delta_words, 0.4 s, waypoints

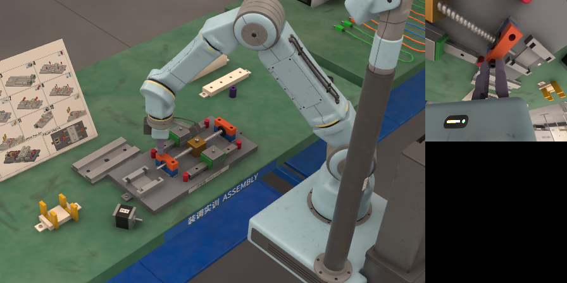R -86 1137 1354, 0 100 0, 1 0 -100, 11. Base. Camera 1217, 3 63 77, 100 -4 0

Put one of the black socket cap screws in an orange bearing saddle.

R left 6 away 2 cw 54 close 11 B500500500
